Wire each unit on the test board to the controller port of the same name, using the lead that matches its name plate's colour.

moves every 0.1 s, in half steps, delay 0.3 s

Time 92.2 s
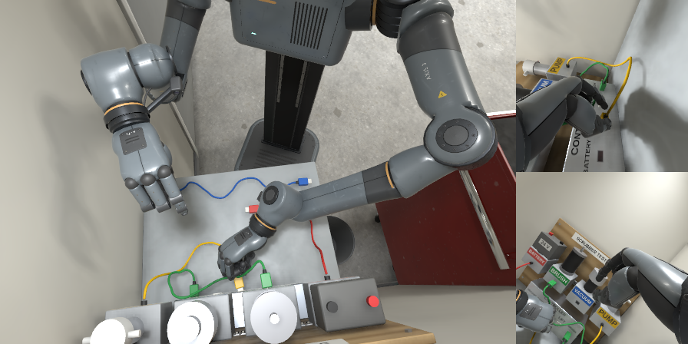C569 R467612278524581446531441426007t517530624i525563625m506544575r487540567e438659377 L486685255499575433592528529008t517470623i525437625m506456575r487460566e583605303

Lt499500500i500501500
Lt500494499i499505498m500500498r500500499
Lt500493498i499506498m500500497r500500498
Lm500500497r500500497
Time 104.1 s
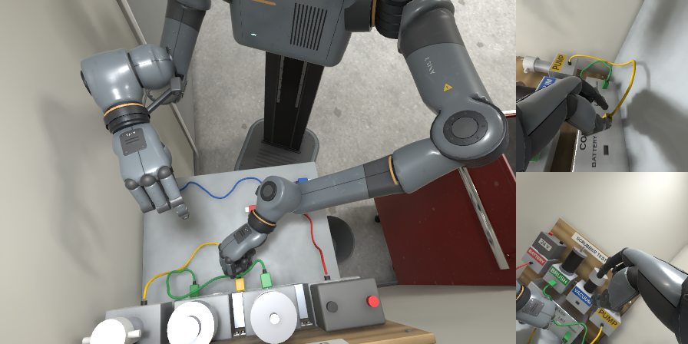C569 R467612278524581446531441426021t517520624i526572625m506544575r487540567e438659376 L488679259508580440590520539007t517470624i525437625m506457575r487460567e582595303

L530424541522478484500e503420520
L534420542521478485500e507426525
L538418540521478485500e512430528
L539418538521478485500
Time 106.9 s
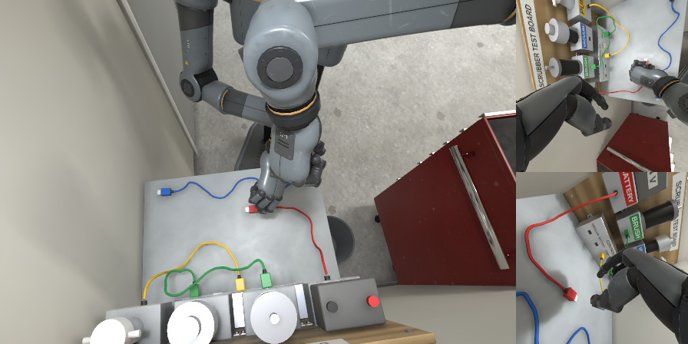C569 R499675297451585480505480402022t517520624i526573625m506544575r487540567e456669385 L523609296562576520538449577007t517470624i525437625m506457575r487460567e591549324

R507544500510516517500
R508542503507516517500e539500494
R506528505505512514500
R504514505503506507500
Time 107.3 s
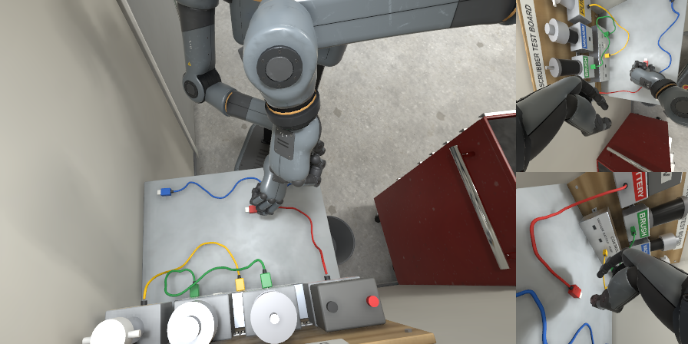C569 R500681298443581488498484401022t517520624i526573625m506544575r487540567e461669383 L523609296562576520538449577007t517470624i525437625m506457575r487460567e591549324

hold
L499500502
hold
hold
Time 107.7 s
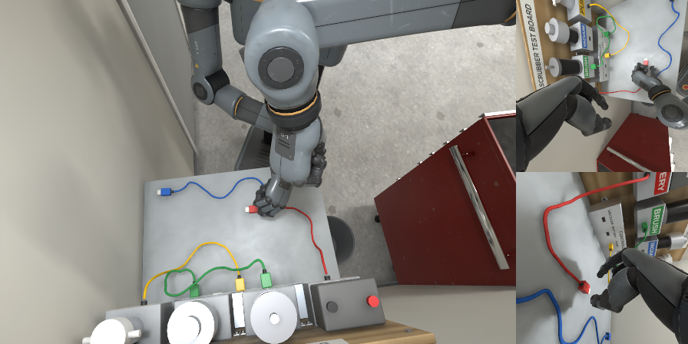C569 R501685299437577493494486401022t517520624i526573625m506544575r487540567e465669383 L523609296562576520538449577007t517470624i525437625m506457575r487460567e591549324

hold
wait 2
R495510496t500501500
R490520493t500505499i499496499m500500499r500500499
R487528493t500502500i500498500m500500499r500500501
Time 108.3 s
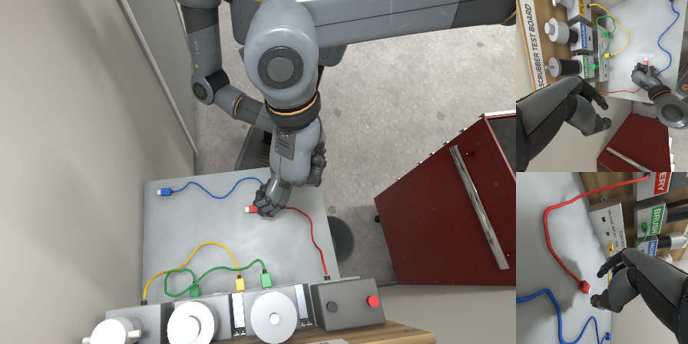C569 R501685299437578493494486401022t517520624i526573625m506544575r487540567e465669383 L523609296562576520538449577007t517470624i525437625m506457575r487460567e592549324

R489534495501500498500t500502500i500498500r500499500
R492532497t500505499i499495499m500500498r500500498 L500500500
R496526499t500501500i500499500m500500501r500500499
R497516500t500498501i500502501r500500501
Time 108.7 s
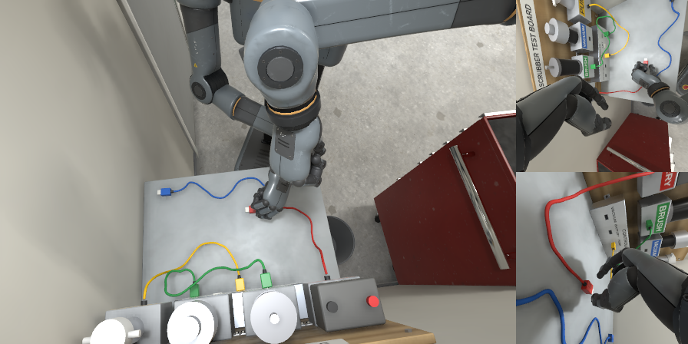C569 R498690297437578493494487401018t517523623i526570625m506544574r487540567e463669384 L523609296562576520538449577007t517470624i525437625m506457575r487460567e592549324

hold
Rt500498500
Rt500503500i500496500
Rt500505500i499494500
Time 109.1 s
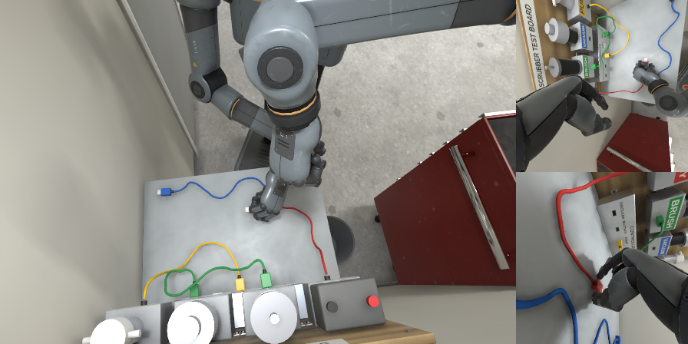C569 R497694297438578494493487401017t517524623i526570625m506544575r487540566e463670385 L523609296562576520538449577007t517470624i525437625m506457575r487460567e592549324

Ri499494500
Rt500505500i499494500
Rt500504500i499493500
Rt500504500i499493499
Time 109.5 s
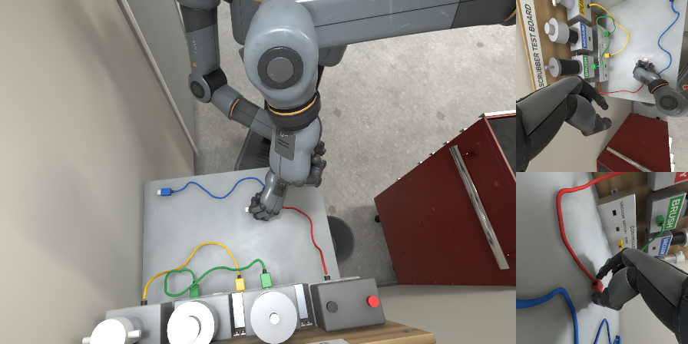C569 R497695297438578494493487401011t517527624i525565625m506544575r487540567e463670385 L523609296562576520538449577007t517470624i525437625m506457575r487460567e592549324

Rt501502499i500495498
Rt501507498i499493497m500500498r500500498
Rt501508497i499493497m500500497r500500497
Rt501505499i500496499m500500497r500500497
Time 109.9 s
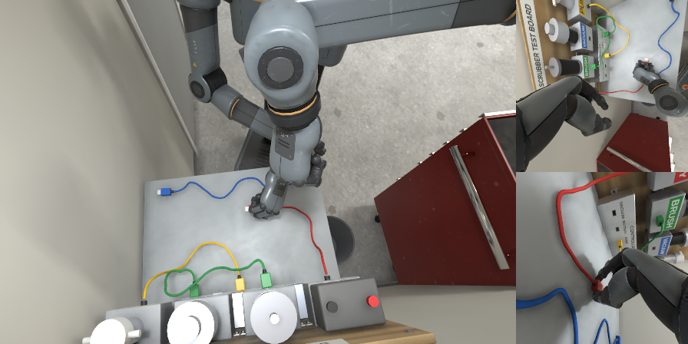C569 R497694297438578494494487401008t516528624i525561626m506544575r487540567e463670385 L523609296562576520538449577007t517470624i525437625m506457575r487460567e592549324

Rm500500497r500500497
Rm500500497r500500497
Rm500500497
R500498500t501506499i499494498m500500497r500501498
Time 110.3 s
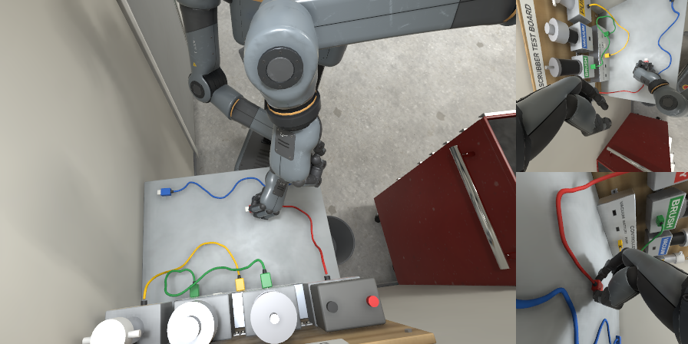C569 R497694297438578494494487401007t516529623i525562625m506544572r487540563e463670385 L523609296562576520538449577007t517470624i525437625m506457575r487460567e592549324

R504484498t502511497i499489496
R506466495500498500500t502514496i499486495m500500497r500501498
R509452484500490500500m500500497r500501497
R509446474500482500500t503514496i499486495
R509452470500474500500m500501498r500501498
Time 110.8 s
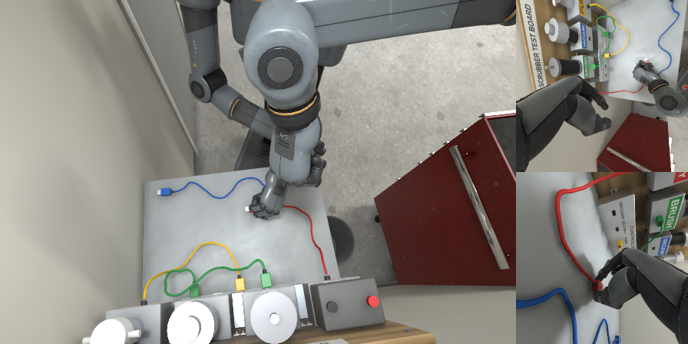C569 R498692297438578494494487401006t516530623i525561625m506544568r487541560e463669384 L523609296562576520538449577007t517470624i525437625m506457575r487460567e592549324

R508464469500468500500
R505474469500464500500t504517495i499483494r500501499
R505478472500466500500t504520494i498480492m500500499e459488488
R505482476498468499500t505523492i498477490e451482482
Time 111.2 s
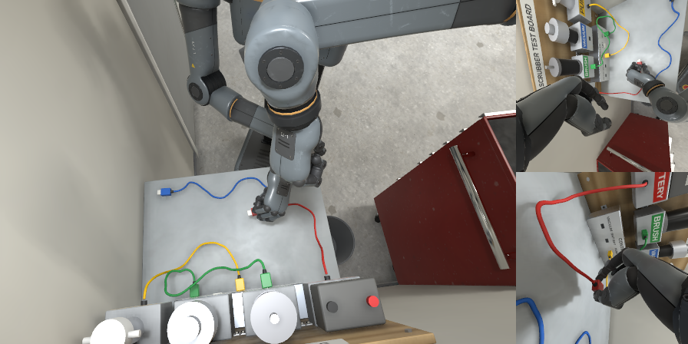C569 R500682291440578484510487401006t515530623i525561625m506545564r487542557e460667380 L523609296562576520538449577007t517470624i525437625m506457575r487460567e592549324

R502486480498472499500t506526490i498475488e450478481
R502492484500478500500t506522492i498478490e463482486
R501494488500484500500t506515496i499484494r500500499
Rt506513497i499486495
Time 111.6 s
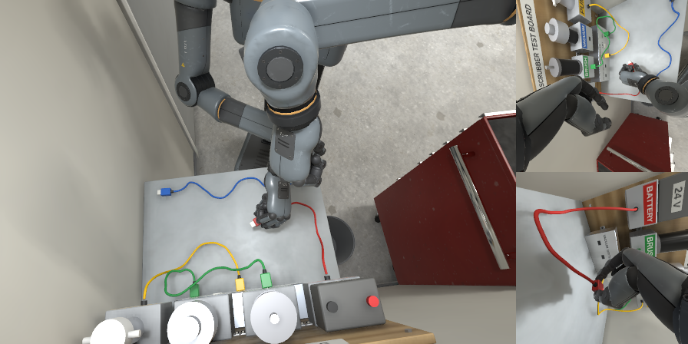C569 R502677284446578469534487407005t514531623i525560625m506545563r486543557e451663376 L523609296562576520538449577007t517470624i525437625m506457575r487460567e592549324

R501498498500498500500
hold
R500500500
hold
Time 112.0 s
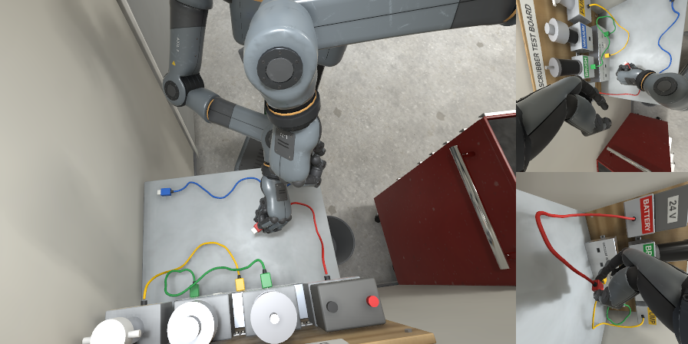C569 R502676282449578464543487411006t516530623i525561625m506545563r486543556e448662375 L523609296562576520538449577007t517470624i525437625m506457575r487460567e592549324

R498502499500498500500
R496506495500494500500
R495514489500486500500e487504511
R493520485500478500500e484506518
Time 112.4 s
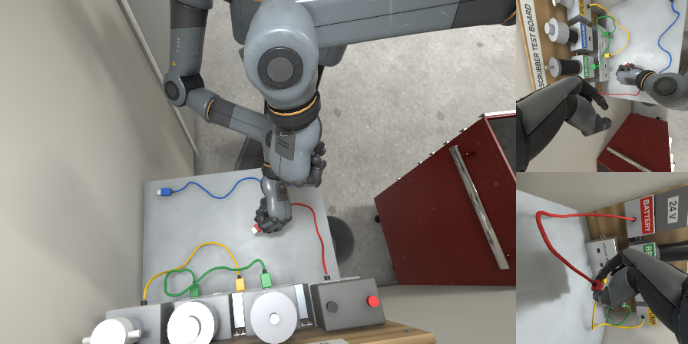C569 R502676282449578464544487411007t516530624i525561625m506545563r486543556e448662375 L523609296562576520538449577007t517470624i525437625m506457575r487460567e592549324

R492524480501470498500e481506523
R490526476501462498500e481506526
R493522473500456500500t504516495i499485494e487508525
R494516474500454500500t504519494i499482493e492506519
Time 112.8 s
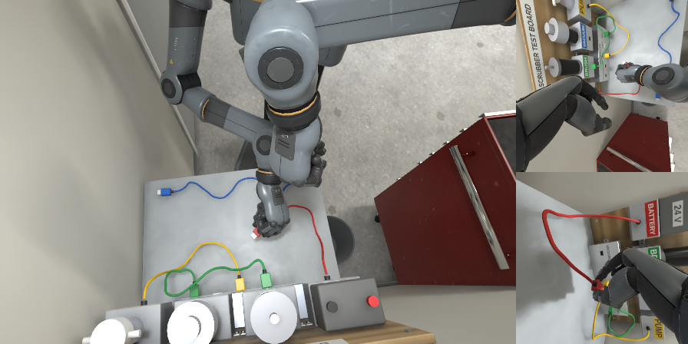C569 R501680278455578457557488419007t516530624i525561625m506545563r486543556e444663379 L523609296562576520538449577007t517470624i525437625m506457575r487460567e592549324

R499510474498454499500t504522492i498479491r500500501e493502510
R503504475498456499500t505525491i498476489e494496498
R503498475500458500500t506527489i498474487e495492486
R505490476500462500500t506524491i498476489e495486476
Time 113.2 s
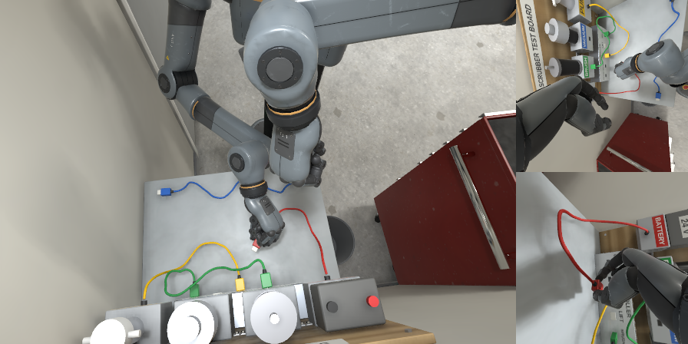C569 R500684272473579444581488443006t516530623i525561625m506545563r486543556e442664382 L523609296562576520538449577007t517470624i525437625m506457575r487460567e592549324

R508484476500464500500t506521493i498479491r500500499e494482471
R508480476500466500500t506518495i499482493e497480466
R508476476500468500500t506521493i498479491e499478464
R506472477500472500500t505514496i499485495e498474462
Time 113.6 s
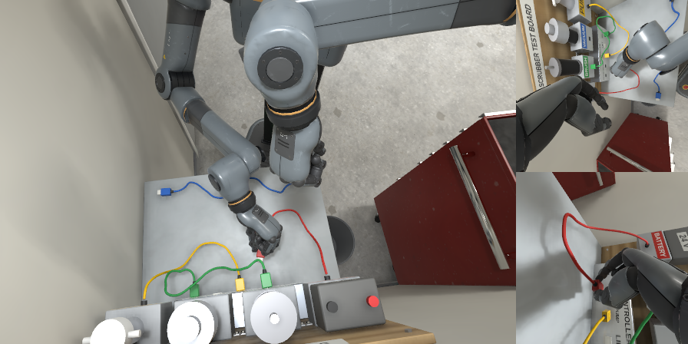C569 R502682266491578439594487469005t515531623i525561625m506545563r486543557e441661378 L523609296562576520538449577007t517470624i525437625m506457575r487460567e592549324

R505470479500478500500i499486495e499472464
R505472484500482500500e498476469
R504478488501488498500
R501488491503494500500
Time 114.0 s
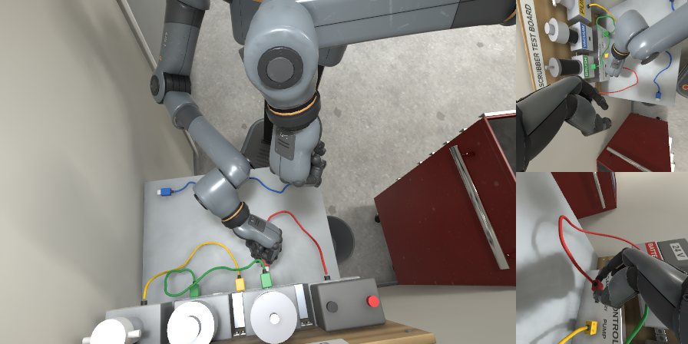C569 R504676261504578438599487490006t516531623i525561625m506545563r486543556e441656370 L523609296562576520538449577007t517470624i525437625m506457575r487460567e592549324

hold
R500498500
hold
hold
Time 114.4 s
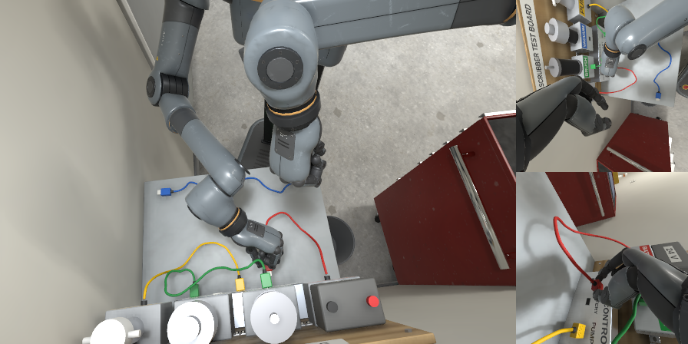C569 R505673259508579439599487496006t517530623i525561625m506545563r486543556e440653366 L523609296562576520538449577007t517470624i525437625m506457575r487460567e592549324

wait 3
R497508498
R494516495501500498500
R491528491502500497500
R489534487502500497500
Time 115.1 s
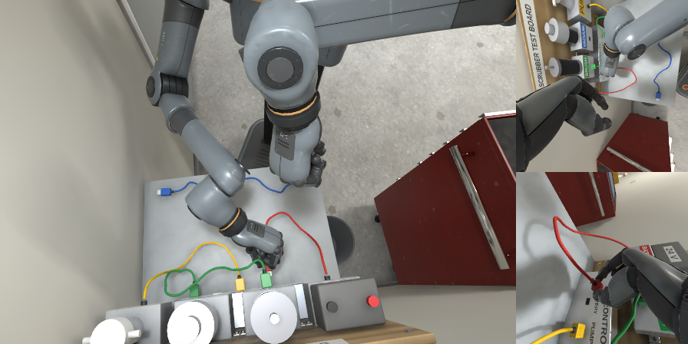C569 R505674259508579439599487496006t517530623i525561625m506545563r486543556e440653366 L523609296562576520538449577007t517470624i525437625m506457575r487460567e592549324

R489534487504502498500
R491528489504502498500
R495518489504500498500
R498508489502500497500
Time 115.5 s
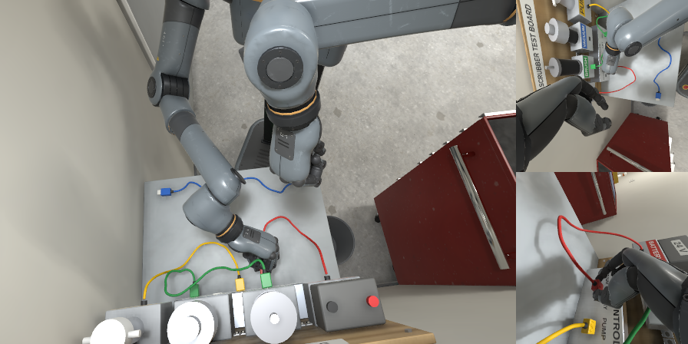C569 R502681256509580441599485495006t517530623i525561625m506545563r486543556e441653366 L523609296562576520538449577007t517470624i525437625m506457575r487460567e592549324

R500502493
R500500497
R498500499
hold
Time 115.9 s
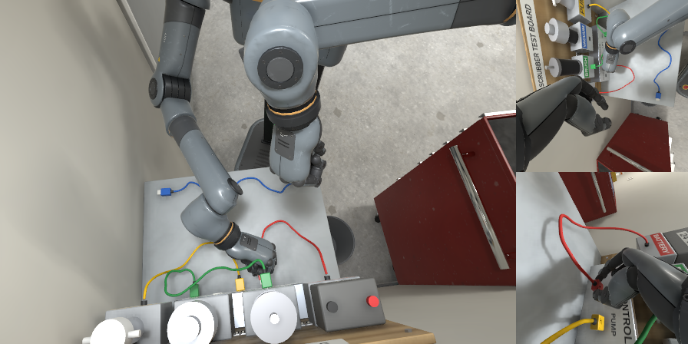C569 R502683254510581442598483494006t517530623i525561625m506545563r486543556e443652364 L523609296562576520538449577007t517470624i525437625m506457575r487460567e592549324

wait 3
R501498498503498500500
R502498494t503513496r500500501
R501498491501498498500
R503500492t503515496i499484494
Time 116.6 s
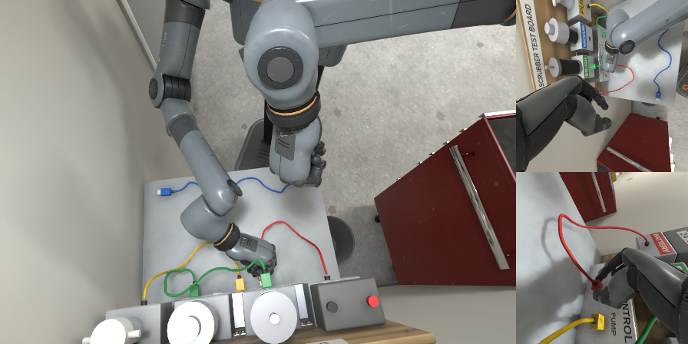C569 R502683254510581442598483494006t517530623i525561625m506545563r486543556e443652364 L523609296562576520538449577007t517470624i525437625m506457575r487460567e592549324

R501500491t503518494i498481492
R503500490t504521493i498478491
R502498487t505524491i498476489
R502500484t505527489i498473487
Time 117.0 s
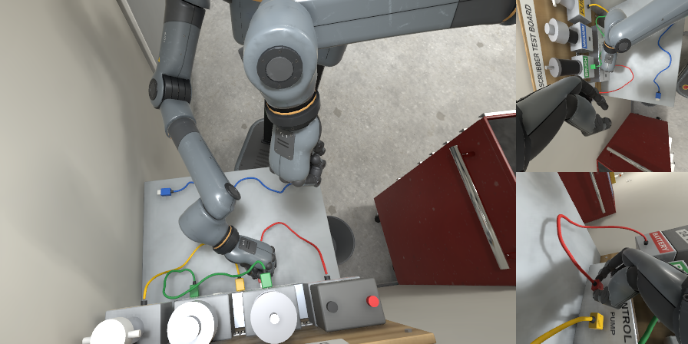C569 R502683252512581443598482495006t516530623i525561625m506545563r486543557e444651363 L523609296562576520538449577007t517470624i525437625m506457575r487460567e591549324

R502500487t506530488i498471485
Rt506529488
Rt507529488
hold
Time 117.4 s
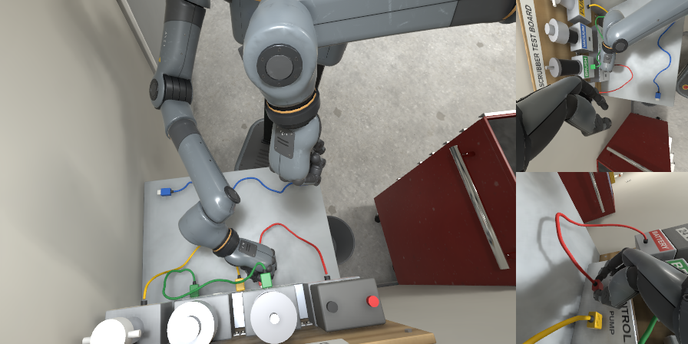C569 R502683251512581442598482496005t515531623i525561625m506545563r486543557e445650361 L523609297562576520538449577007t517470624i525437625m506457575r487460567e591549324

hold
R503500490499500502500t507533485i497467482
R502500487496500502500t508536483i497464479
R502500484494500501500t508537482i497463478
R501502481493500500500
R502502480493500500500t506537482
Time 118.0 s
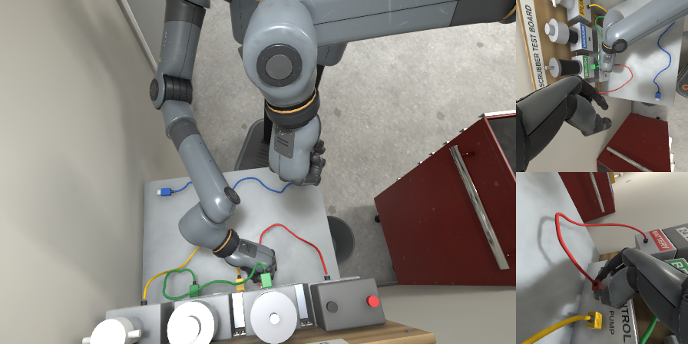C569 R502683251512580441598482496005t515531623i525560625m506545563r486543557e444650362 L523609297562576520538449577007t517470624i525437625m506457575r487460567e591549324

R502502480493502500500
R501500481494502501500
hold
hold
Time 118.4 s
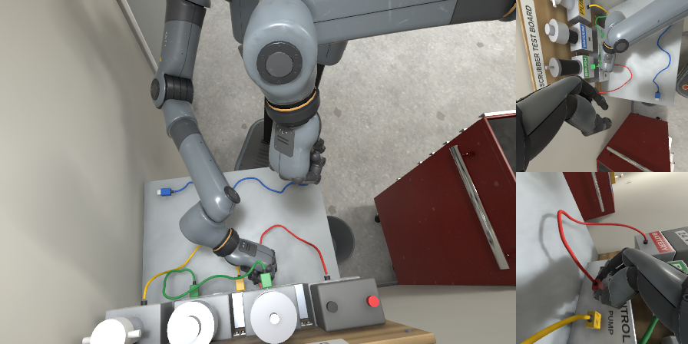C569 R502683250513577437598481497005t516532623i525560625m506545563r486543557e445651363 L523609297562576520538449577007t517470624i525437625m506457575r487460567e592549324

hold
R500500490
R500500497
R500500503
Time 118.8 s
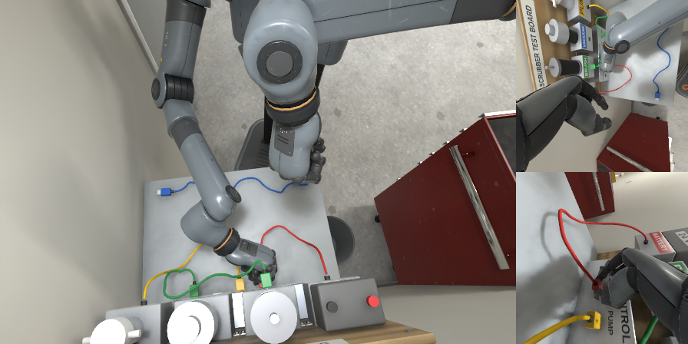C569 R502683250512576436598481497005t515532623i525560625m506545563r486543557e445651363 L523608297562576520538449577007t517470624i525437625m506457575r487460567e592549324

R501498506
R501498506
hold
hold
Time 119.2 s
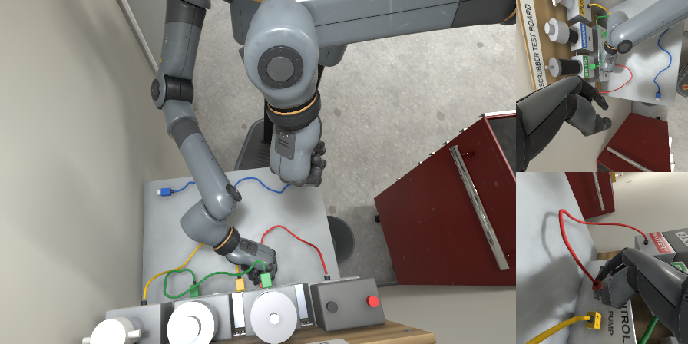C569 R502683250512576436598481497004t514532623i525560625m506545563r486543557e444653364 L523609296562576520538449577007t517470624i525437625m506457575r487460567e592549324

R500500503
R500500500t506529488i497471485
R501500498t502510497i499489496
Rt500499500i500501500
Rt500499500i500501500
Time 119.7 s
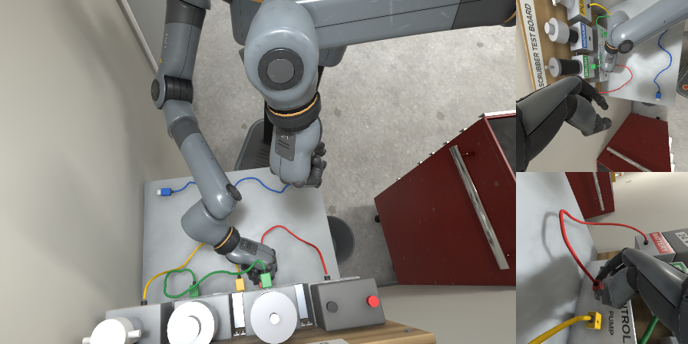C569 R502683250512576436598481496004t514532623i525560625m506545563r486543557e444653364 L523609296562576520538449577007t517470624i525437625m506457575r487460567e592549324

Rt500499500i500501500
Rt500498500i500502500
Rt501495500i501505500m500500502r500499501
Rt502494500i501506499m500499506r500499505
